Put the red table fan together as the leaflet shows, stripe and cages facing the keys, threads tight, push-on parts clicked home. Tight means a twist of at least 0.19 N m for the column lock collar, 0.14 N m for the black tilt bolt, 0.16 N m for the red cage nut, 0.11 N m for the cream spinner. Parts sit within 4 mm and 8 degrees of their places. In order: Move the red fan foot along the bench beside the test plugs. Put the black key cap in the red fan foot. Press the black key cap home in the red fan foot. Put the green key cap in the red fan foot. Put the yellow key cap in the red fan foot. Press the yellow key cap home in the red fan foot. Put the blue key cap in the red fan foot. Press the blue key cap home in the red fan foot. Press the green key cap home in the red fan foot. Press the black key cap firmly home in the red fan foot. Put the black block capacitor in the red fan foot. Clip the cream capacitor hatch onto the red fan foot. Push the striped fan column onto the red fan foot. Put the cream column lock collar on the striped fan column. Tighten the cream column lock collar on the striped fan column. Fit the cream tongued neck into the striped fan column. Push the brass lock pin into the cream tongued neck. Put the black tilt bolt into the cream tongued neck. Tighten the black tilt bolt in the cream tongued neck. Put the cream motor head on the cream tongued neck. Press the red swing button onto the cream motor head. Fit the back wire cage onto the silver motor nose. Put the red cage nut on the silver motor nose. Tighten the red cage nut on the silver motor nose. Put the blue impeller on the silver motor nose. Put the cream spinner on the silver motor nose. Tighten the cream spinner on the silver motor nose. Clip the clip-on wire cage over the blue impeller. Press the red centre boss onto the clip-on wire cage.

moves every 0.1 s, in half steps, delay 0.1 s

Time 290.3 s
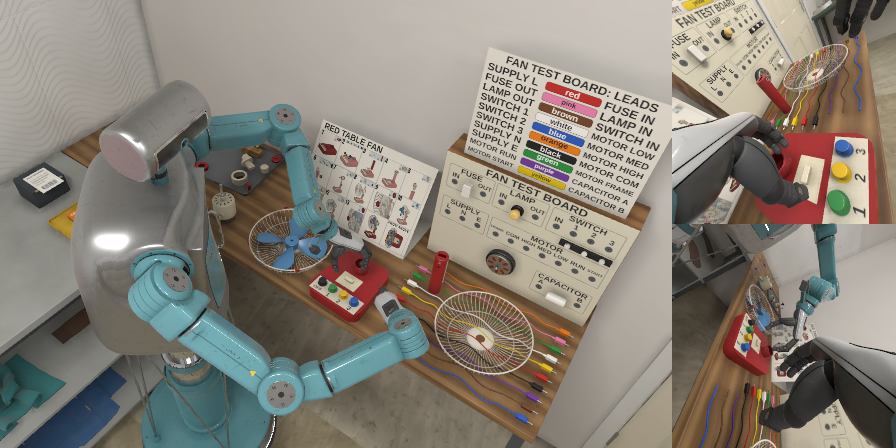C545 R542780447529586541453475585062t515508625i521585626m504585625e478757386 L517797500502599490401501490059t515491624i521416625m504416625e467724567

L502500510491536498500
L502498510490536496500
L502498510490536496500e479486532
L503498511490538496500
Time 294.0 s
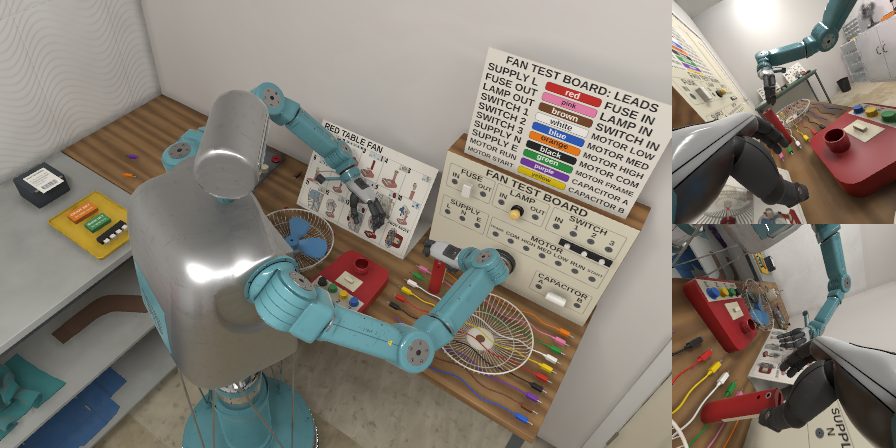C545 R577780491509586549422475557062t515508625i521585626m504585625e544757409 L530792538511592463427533560059t515491624i521416625m504416625e455711571

hold
hold
hold
R503504508494492492500
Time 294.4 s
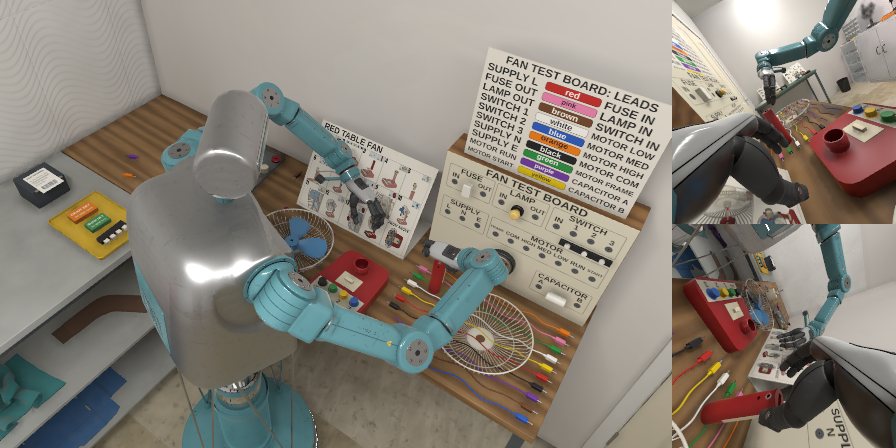C545 R577780491509586549422475558062t515508625i521585626m504585625e544757409 L530792538511592463427533560059t515491624i521416625m504416625e455711571

R506510517488486484500
R508512521484482479500
R507514522482480478500
R508518521484484482500
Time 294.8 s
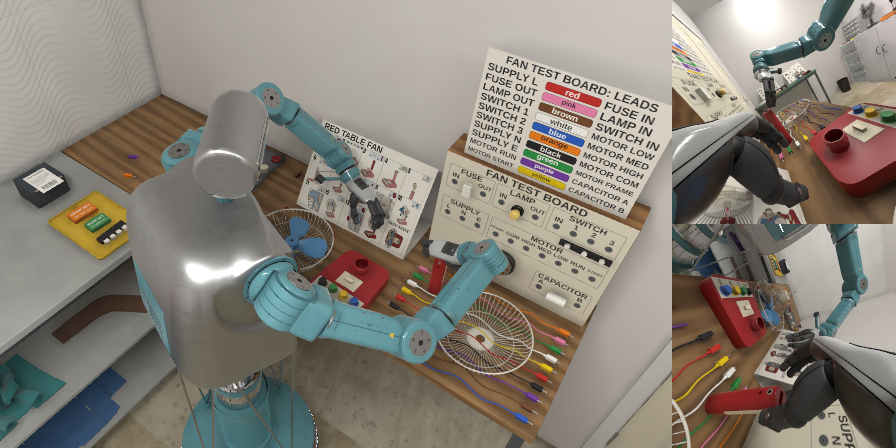C545 R579782494515589543414490550062t515508625i521585626m504585625e547752416 L530792538511592463427533560059t515491624i521416625m504416625e455711571

R508526518490490488500
R506532517
R508534515
R505522510
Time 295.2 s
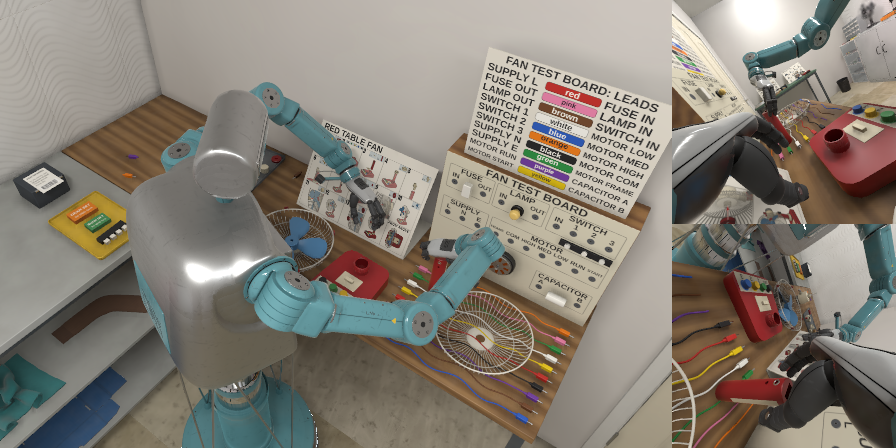C545 R580788498519591538411499545062t515508625i521585626m504585625e546750423 L530792538511592463427533560059t515491624i521416625m504416625e455711571

hold
hold
Rt500503500i500498500m500497500
Rt500505500i500496500m500495500
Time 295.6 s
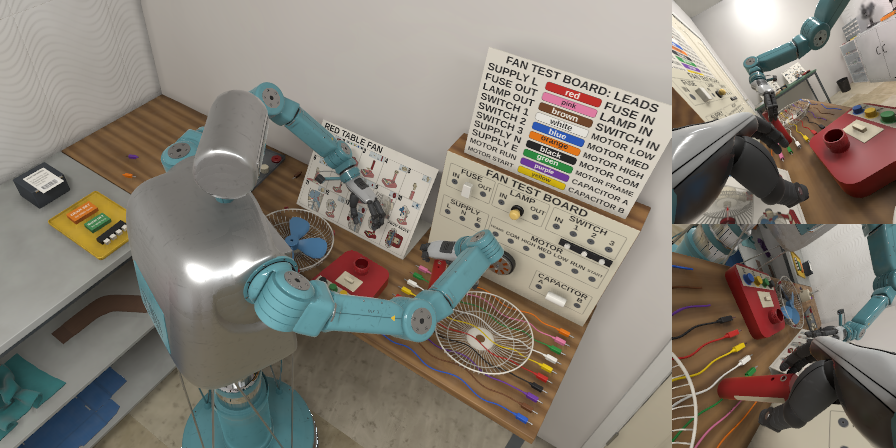C545 R581790499519591538411500545061t515509625i521585626m504585625e546750423 L530792538511592463427533560059t515491624i521416625m504416625e455711571

Ri500496500m500495500
Rt500504500i500495500m500495500
Rt500504500i500495500m500495500
Rt500504500i500495500m500495500
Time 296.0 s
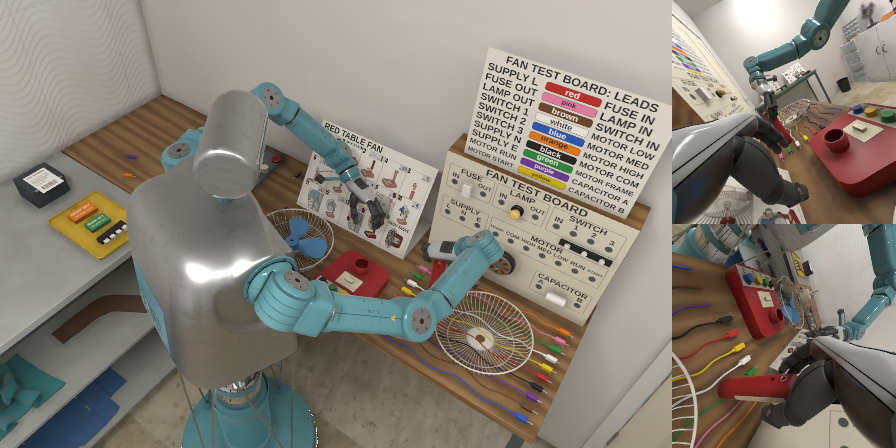C545 R581790499519591538411500545049t515514625i521579626m504578625e546750423 L530792538511592463427533560059t515491624i521416625m504416625e455711571

Rt500504500i500495500m500495500
Rt500504500i500495500m500495500
Rt500504500i500494500m500495500
Rt500504500i500494500m500495500
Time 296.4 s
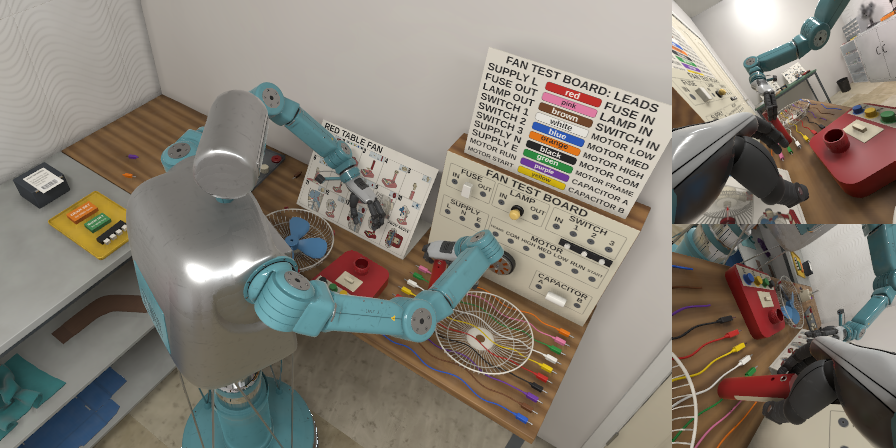C545 R581790499519591538411500545038t516519625i521572626m504572625e546750423 L530792538511592463427533560059t515491624i521416625m504416625e455711571

Rt500505500i500494500m500495500
Rt500501500i500499500m500495500
Rt500505499i500496499m500498499
Rt501518496i500488497m500495498
Rt502524493i499485495m500494497
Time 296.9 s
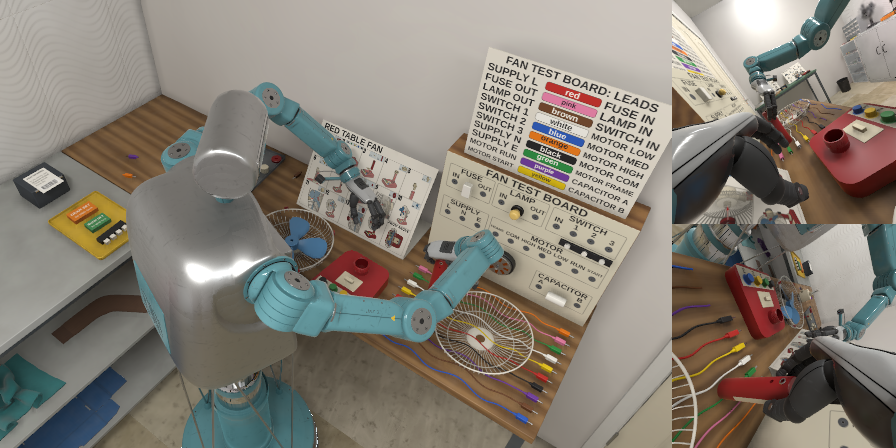C545 R581790499519591538411500545033t516521625i521569626m504568625e546750423 L530792538511592463427533560059t515491624i521416625m504416625e455711571

hold
Rt502523494i499484496m500492498
Rt502523494i500483496
Rt502524493i500482495m501492497
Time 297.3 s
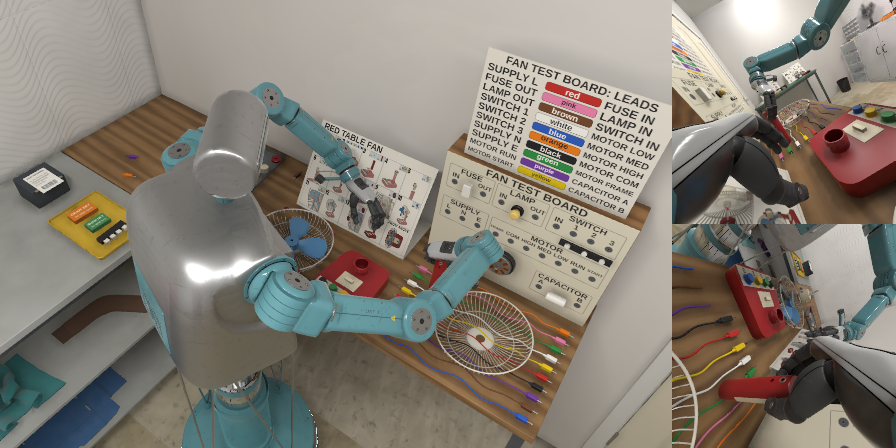C545 R581790499519591538411500545031t516522624i521568626m504568625e546750423 L530792538511592463427533560059t515491624i521416625m504416625e455711571

Rt502525493m501492497
hold
R500494500t502526492i498482494m500491497
R500470500t502527492
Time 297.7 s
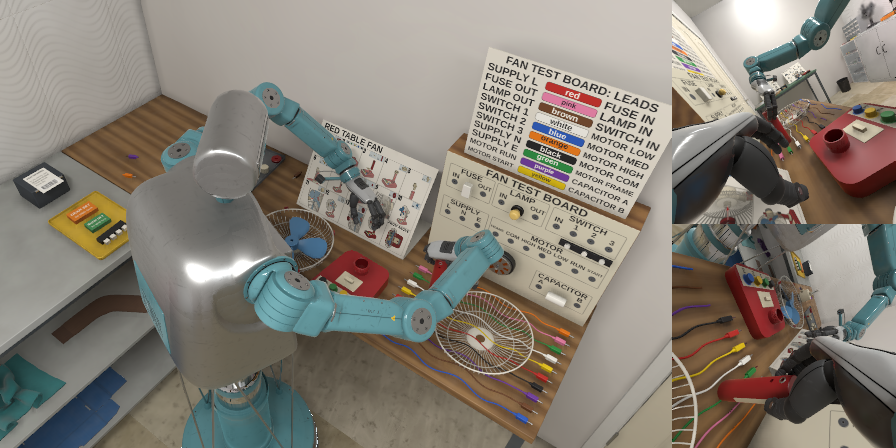C545 R581790499519591538411499545030t516522624i522568626m504567625e546750423 L530792538511592463427533560059t515491624i521416625m504416625e455711571

R500440500t502528492i498481494
R496420502
R490414502499506499500t503531490i499479493m501490496
R472424507499524499500t503532489
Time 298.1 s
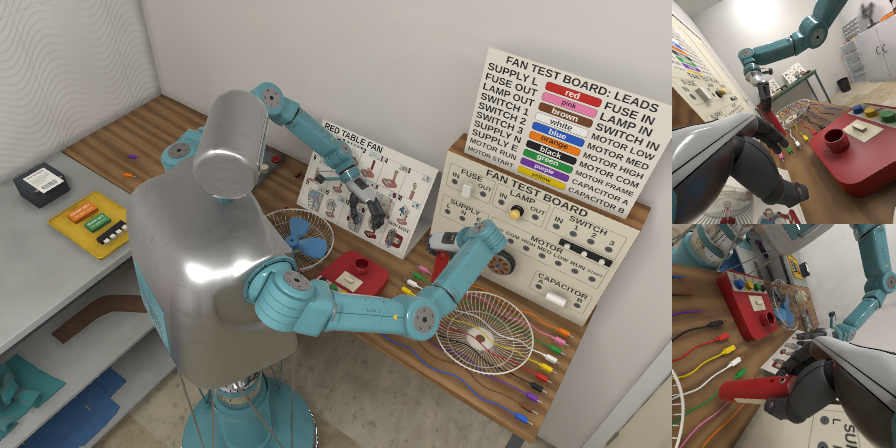C545 R580777499519590538411500546030t515522624i521568626m504567625e549746422 L530792538511592463427533560059t515491624i521416625m504416625e455711571

R454436512499544501500
R438452514500556503500
R431462516501562501500
R429472519501564501500
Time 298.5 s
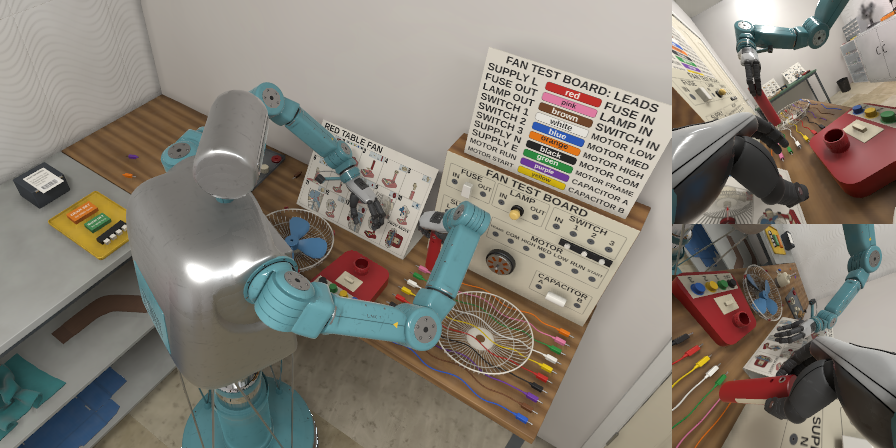C545 R570764501531591528431501573030t515523624i521568626m504567625e547751415 L530792538511592463427533560059t515491624i521416625m504416625e455711571

R429476519501564501500
R427482520500562503500
R427486520500562503500
R430490520501564501500
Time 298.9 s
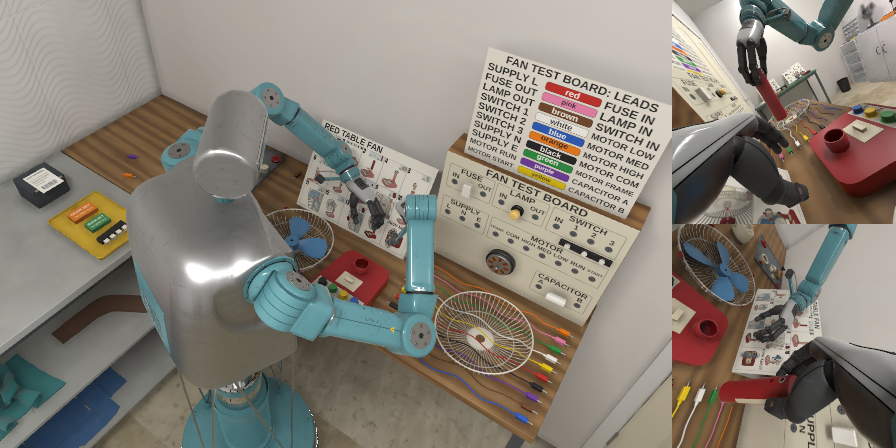C545 R555760504540591511472501596030t515523624i521568626m504567625e544755419 L530792538511592463427533560059t515491624i521416625m504416625e455711571

R431494518501564501500
R431500518500564500500
R433504520500564500500e478484583
R439510520500560500500e490464573
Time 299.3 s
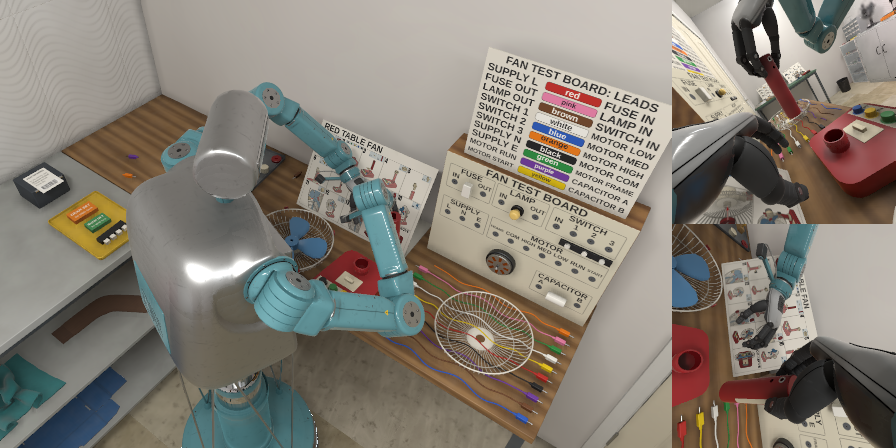C545 R540759508541591492519500598030t515523624i521568626m504567625e539755436 L530792538511592463427533560059t515491624i521416625m504416625e455711571

R444514517499554501500e514422559
R454522512500546503500e527396547
R466528510501540501500e517404540
R478536507500528500500e505436529
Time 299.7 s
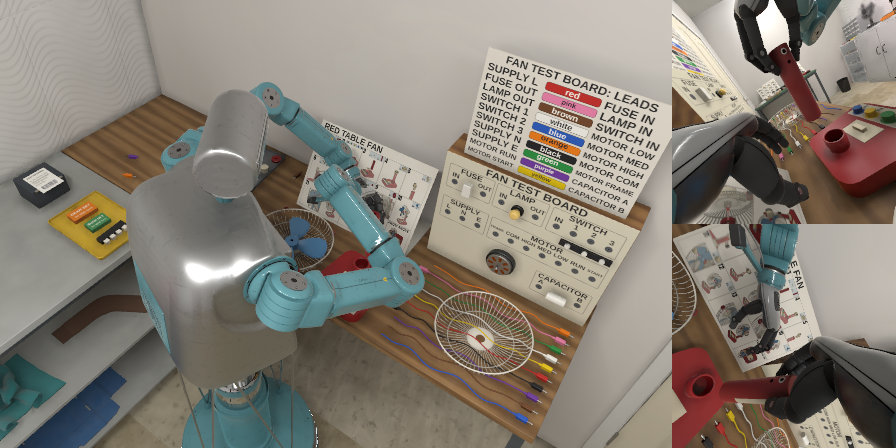C545 R529763510535591477554500584030t515523624i521568626m504567625e542737447 L530792538511592463427533560059t515491624i521416625m504416625e455711571

R483536504e499466516
R492528500500504503500e502486504
R497516500e501490501
R499508501e501488501
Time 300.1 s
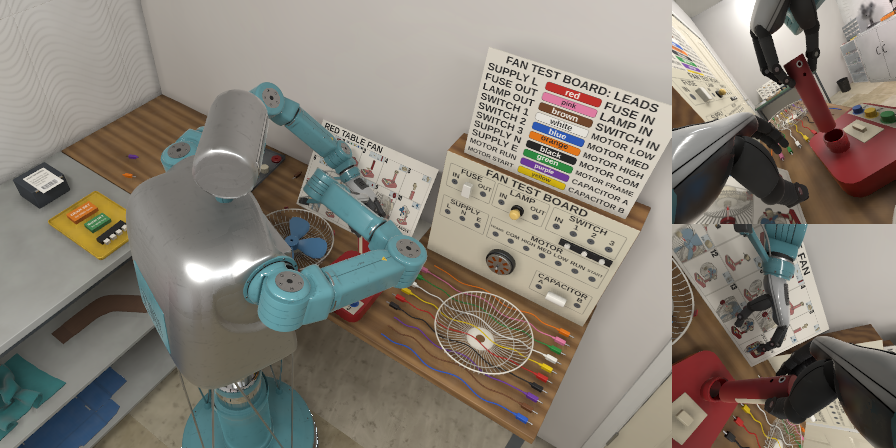C545 R526770511532591474562500578030t515523624i521568626m504567625e543732449 L530792538511592463427533560059t515491624i521416625m504416625e455711571

R499502501e501488501
Re501490501
hold
R500500500500502500500
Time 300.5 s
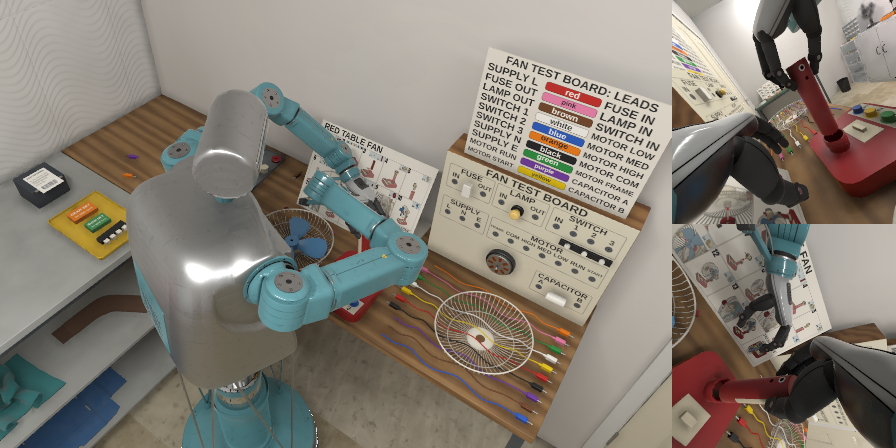C545 R526771511532591474562501578030t515523624i521568626m504567625e543730449 L530792538511592463427533560059t515491624i521416625m504416625e455711571

hold
hold
R500502500503498503500
R501506499503498506500e509492490
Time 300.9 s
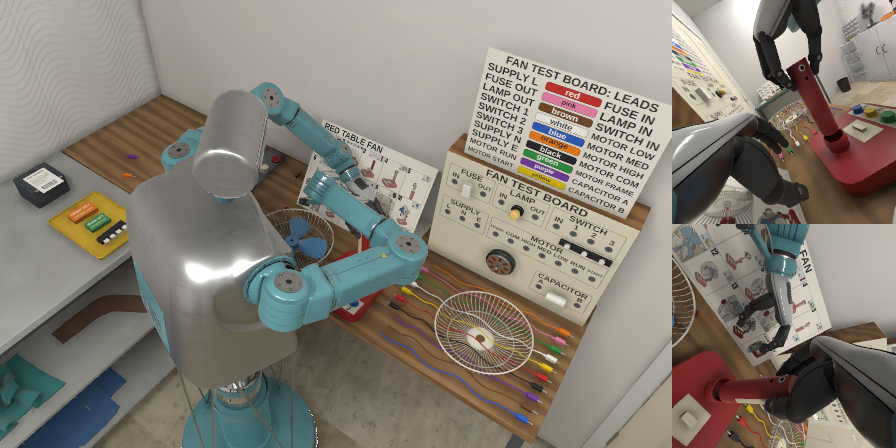C545 R526771511532591474563500578030t515523624i521568626m504567625e543730449 L530792538511592463427533560059t515491624i521416625m504416625e455711571

R504508498503498506500e509486490
R503508500504498504500t502531490i499478492e508488491
R500506500
R500502500500500503500
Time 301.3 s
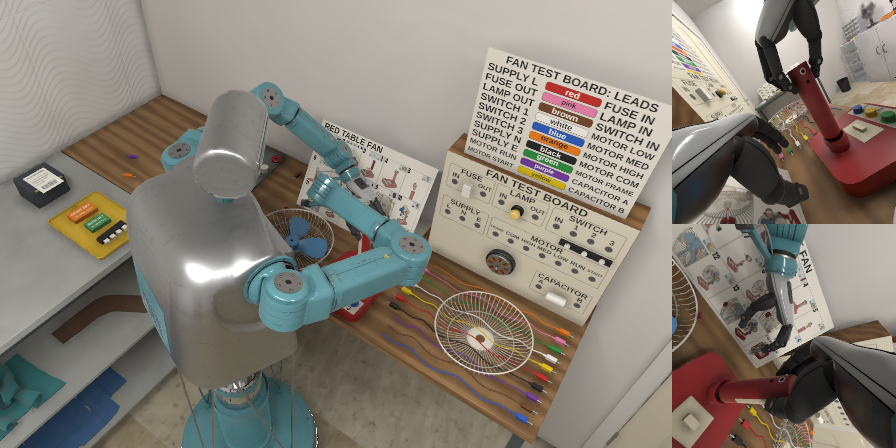C545 R526773511529593477561500579030t515523624i521568626m504567625e545728447 L530792538511592463427533560059t515491624i521416625m504416625e455711571

hold
hold
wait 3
R500506500
R500510500501500499500
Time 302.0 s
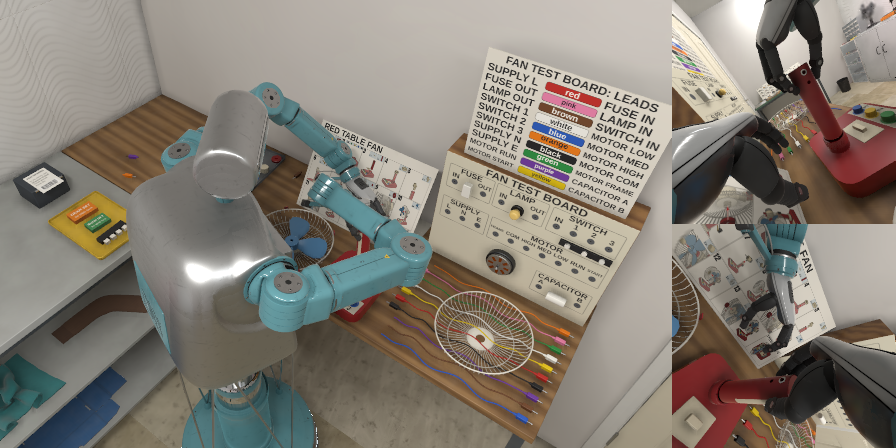C545 R526773511528593477562501579030t515523624i521568626m504567625e545728447 L530792538511592463427533560059t515491624i521416625m504416625e455711571

R500512500
R500512500
R500508500
hold
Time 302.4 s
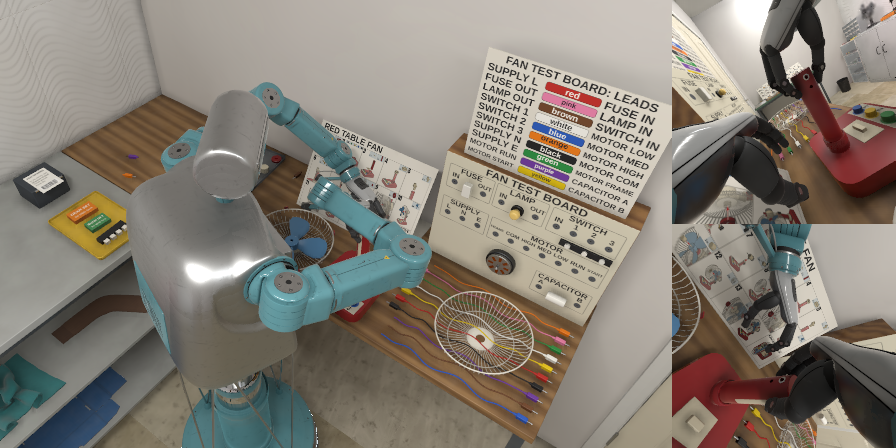C545 R526776511528593477562500579030t515523624i521568626m504567625e545730446 L530792538511592463427533560059t515491624i521416625m504416625e455711571

R500500500
hold
R500502500
R500510500
R500518500
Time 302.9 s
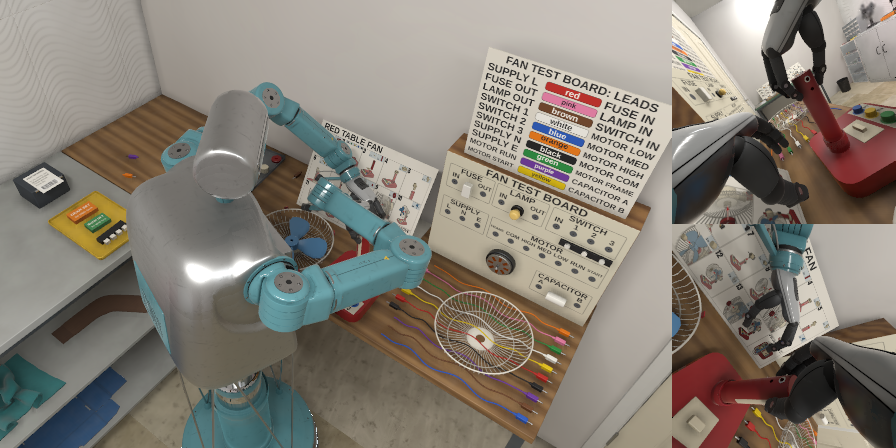C545 R526777511528593477562500579030t515523624i521568626m504567625e545730446 L530792538511592463427533560059t515491624i521416625m504416625e455711571

R500520500
R500518500
R500512500
R500506500
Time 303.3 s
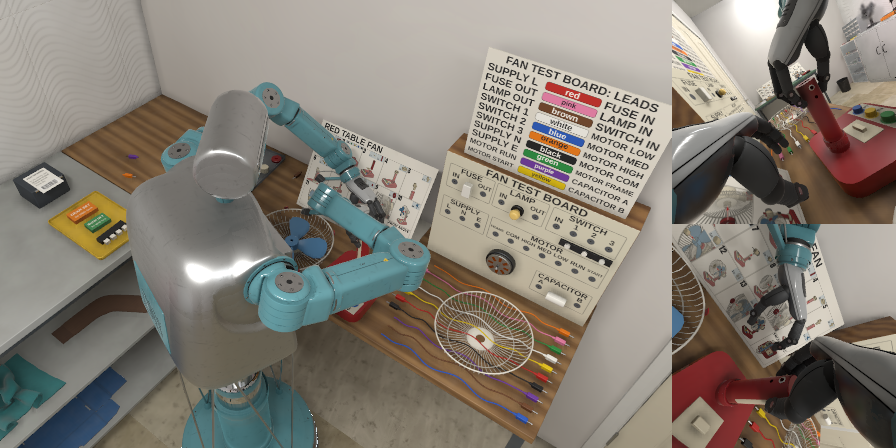C545 R526780511528593477562500579030t515523624i521568625m504567625e544732446 L530792538511592463427533560059t515491624i521416625m504416625e455711571

hold
hold
R500500500
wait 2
R500504500
R500510500
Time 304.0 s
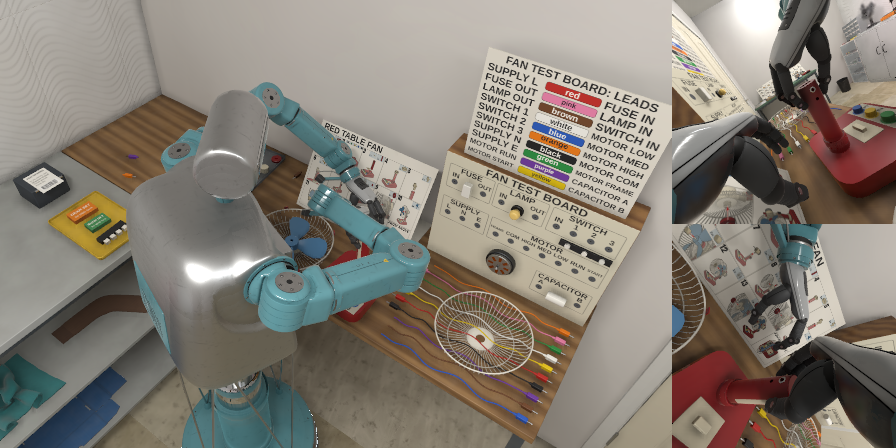C545 R526781511528593477562500579030t515523624i521568625m504567625e544733446 L530792538511592463427533560059t515491624i521416625m504416625e455711571

R500514500
R500518500
hold
hold
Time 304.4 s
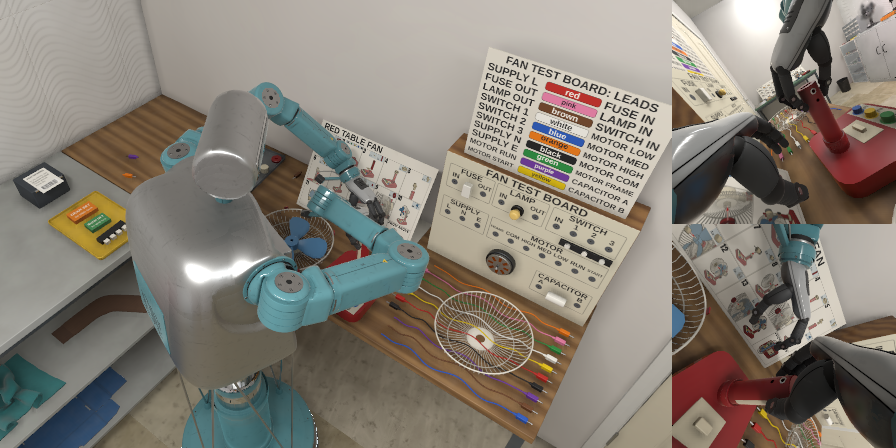C545 R526782511529593478562500579030t514522624i520567625m504567625e544733446 L529792538511592463427533560059t515491624i521416625m504416625e455711571

hold
R501506499
R501498499
R501496499t505532490i500480493
R501494499
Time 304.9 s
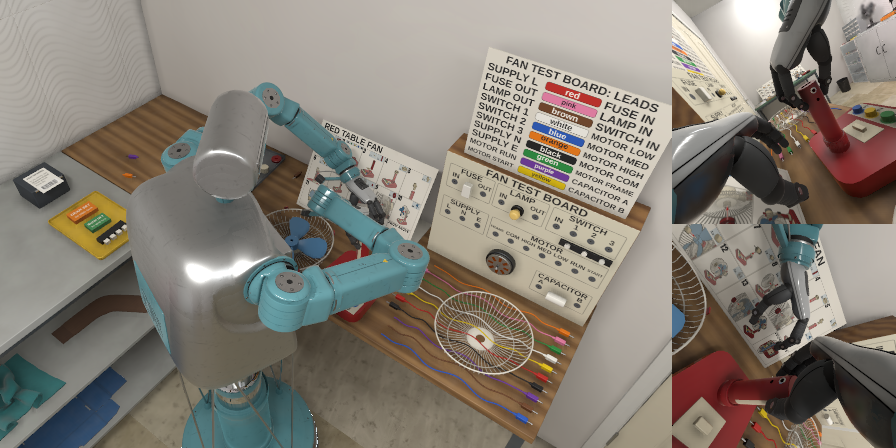C545 R526781511528593477562501579030t515522624i521567625m504567625e544733446 L530793538511592463427533560059t515491624i521416625m504416625e455711571

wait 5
R500498500
R500500500t502524493i499484495m500493497
Rt501509499i499495499m500497500
R500500500t500499500i500501500m500501500
Rt500499500i500501500m500501500
R500502500t500499500i500502500m500502500
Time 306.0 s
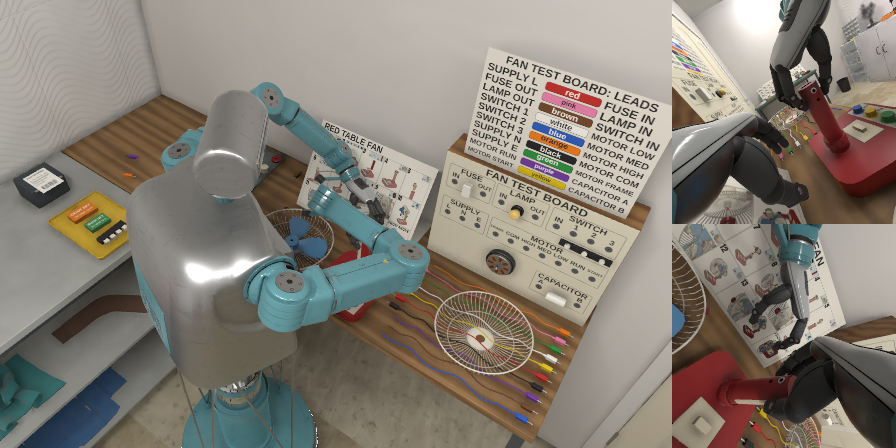C545 R526781511528593477562500579035t515519625i522569626m504569625e544733446 L530792538511592463427533560059t515491624i521416625m504416625e455711571

Rt500499500i500502500m500502500
Rt500496500i500505500m500506500
Rt500491500i500510500m500511500
Rt500493500i499510500m500510500
hold
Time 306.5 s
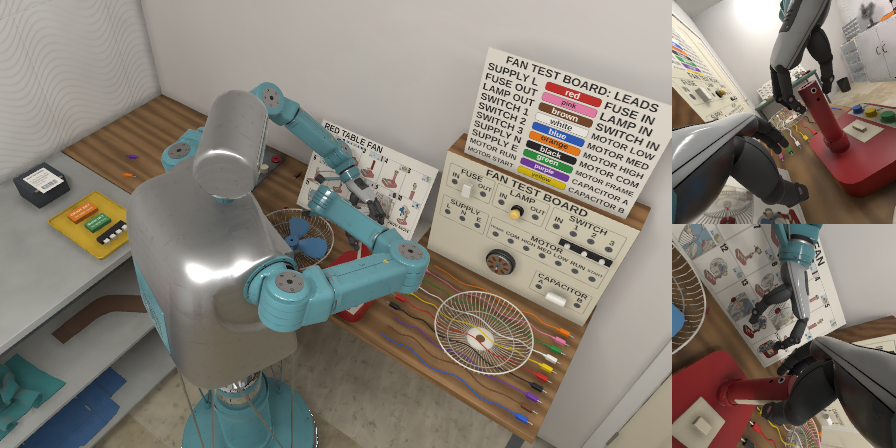C545 R526781511528593477562500579052t515512625i522579626m504579626e544733446 L530792538511592463427533560059t515491624i521416625m504416625e455711571

Rt500499500
hold
Rt500501500
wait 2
R492472506e498480511 L470502518t500505500i500495500m500495500e468502520
R485446513t500503500i500497500m500497500e495464523 L435504538503500500500t500506500i500494500m500494500e434502537
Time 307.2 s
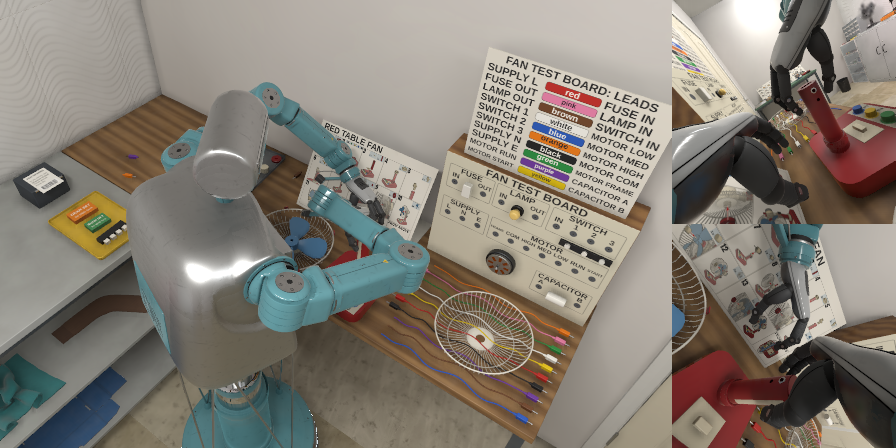C545 R526781511528593477562501579054t515512625i521581626m504581625e544732447 L529792539511592463427533560060t515491624i521416625m504416625e453711573

R481438518500498503500t500505500i500495500m500495500e497454521 L410504553507500501500e407500545
R486444512500494506500i500495500m500495500 L402502559513498501500e393498543
R503456500500486511500t500505500i500494500m500495500 L401502561518496501500m500499500e384494535
R519470491504478517500t500505500i500494500m500495500 L399504559523496502500e382498525
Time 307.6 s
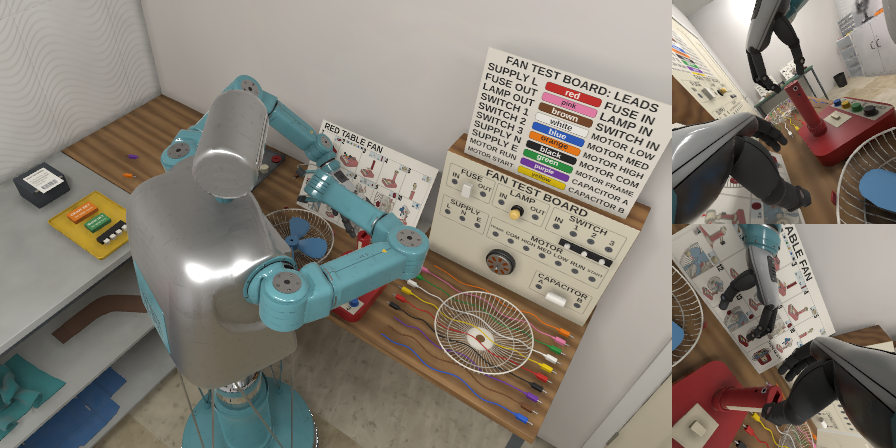C545 R523769514526594479559502581045t515517625i521576626m504576625e545724448 L510793551512595470426528561071t515496624i521410625m504410625e430710582

R533482484507474522500i500494500m500495500 L399506559524494500500e377502515
R540492480505470524500t500505500i500494500m500495500 L398506561524490500500e374504504
R543500480504468525500t500505500i500494500m500495500 L396506560525486499500e369510491
R543504480504468528500t500505500i500494500m500495500 L398506558528484499500e363518478
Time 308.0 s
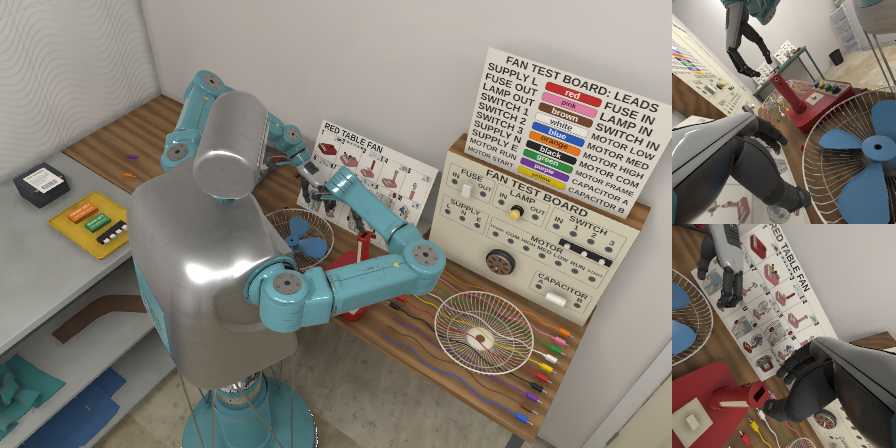C545 R530765511514598486540507591032t515522625i521569626m504570625e553725431 L488794565514598488422518560071t515497624i521410625m504410625e402712583

R543512480504470528500t500506500i500494500m500495500 L399508557528482499500e362536461
R542516481504470525500t500506500i500494500m500495500 L401510558530480497500
R539520484504468525500t500506500i500494500m500495500 L401512558530476497500e380534441
R538526486504468528500t500505500i500494500m500494500 L406510555530474497500e400520438
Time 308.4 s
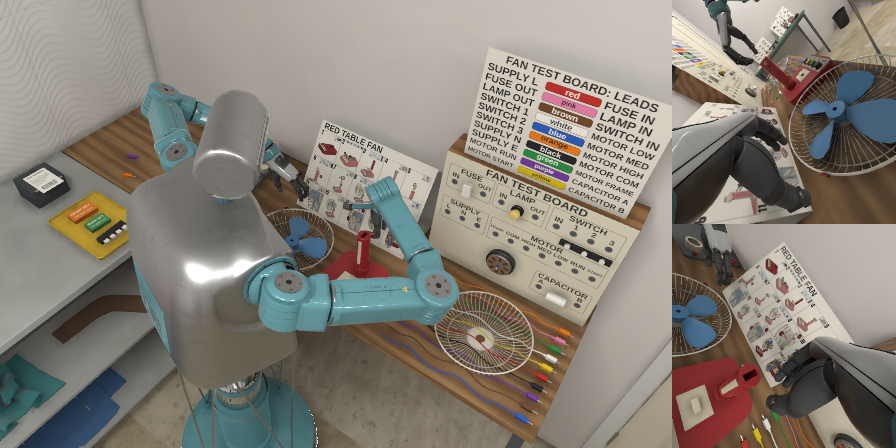C545 R538768507497599490516510598018t516529625i521561626m504563626e555729417 L466796578516598512414508551071t515497624i521410625m504410625e374719572

R540534486503466530500t499506500i500493500m500494500 L416510550527476497500
R543540488503462532500t499506500i500493500m500494500 L427510544524478498500
R542546490504462534500t500506499i500494499m500494499 L437512539521478498500
R538550491504464534500t500506499m500494499 L441512538520478499500
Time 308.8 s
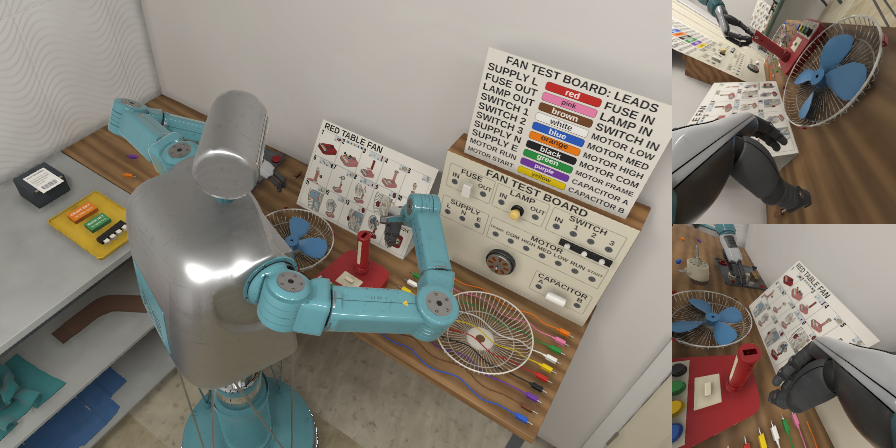C545 R546775504477597489487508599004t515536625i521553626m504556626e553736416 L449798589514593533406502535071t515497624i521410625m504410625e360720561

R531542490504472525500t500505500 L443512535520476499500
R525528493502480515500t500504500 L444512538521476498500
R517516494500488508500t500502499i500498499e494504521 L444514538521474498500e464538445
R508508497t501512496i499491497m500496499 L445518539521474498500e465568432
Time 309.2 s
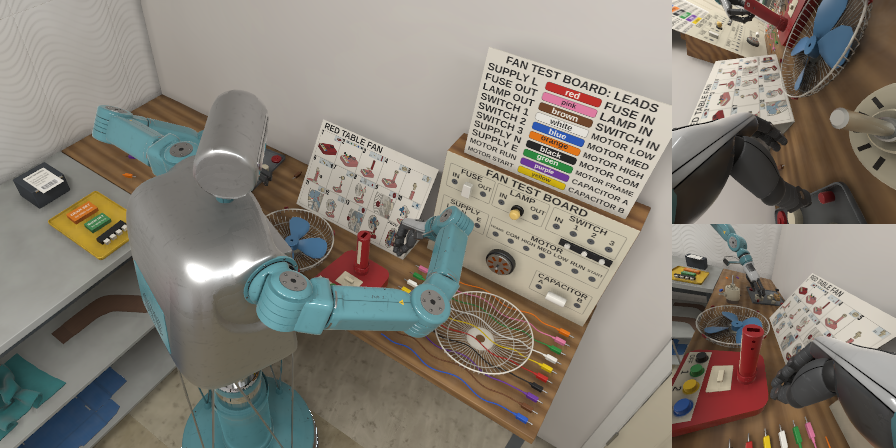C545 R552783502463592485468502595000t515540625i521552626m504551625e551739422 L436800597509587548402500518071t515497624i521410625m504410625e352723551

R504504498500498500500t502515494i499489496m501495498 L451522539521472498500
Rt501506498i499495498m500499499 L458524537520472499500
Rt501502499i499497499m500501500 L470524532514478499500
Rt501501499i500498499 L481524526510486501500e508562464
